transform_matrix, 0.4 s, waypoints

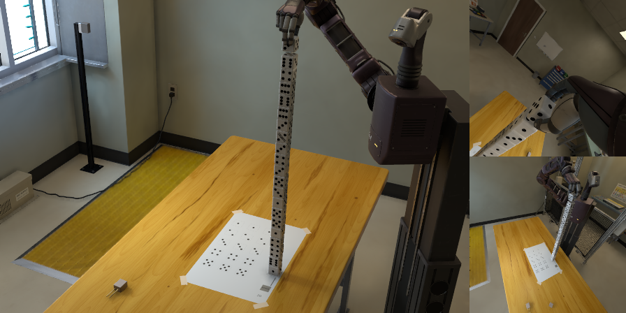R 386 -13 784, 12 25 -96, 43 86 28, 34, tips 13 15 105, 19 61 105, 5 61 105, -8 34 48, -18 34 44. Base. Camera 661 1537 1261, -7 -88 -47, -100 7 2
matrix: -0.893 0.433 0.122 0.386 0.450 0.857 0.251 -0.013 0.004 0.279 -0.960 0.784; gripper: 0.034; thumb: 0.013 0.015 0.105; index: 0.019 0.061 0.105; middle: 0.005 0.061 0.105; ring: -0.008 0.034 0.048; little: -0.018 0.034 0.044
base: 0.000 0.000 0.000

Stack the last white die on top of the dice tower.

matrix: -0.889 0.440 0.126 0.386 0.458 0.865 0.205 -0.010 -0.018 0.240 -0.971 0.778; gripper: 0.019; thumb: 0.014 0.030 0.102; index: 0.019 0.053 0.104; middle: 0.005 0.053 0.103
